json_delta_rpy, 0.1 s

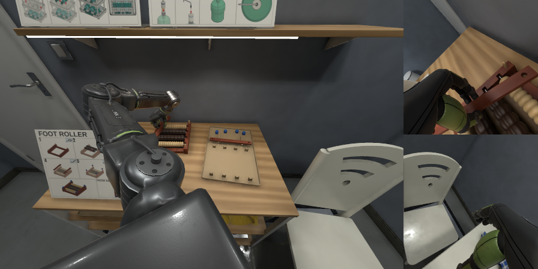R 454 -187 381, 0 0 -100, 100 0 0, 96, tips 15 -12 123, 21 106 124, 4 106 125, -13 107 122, -28 104 102. L 139 739 101, 1 0 -100, 78 -63 0, 17, tips 16 -29 124, 24 -62 126, 6 -62 125, -10 -43 56, -22 -42 51. Base. Head 62 42. Camera 59 76 601, 35 65 -67, 88 -47 0

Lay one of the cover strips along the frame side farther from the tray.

{"left": {"position": {"x": -11.1, "y": 5.8, "z": 0.1}, "rotation": {"roll": -0.1, "pitch": -0.1, "yaw": 2.5}, "grip": 0.03}}
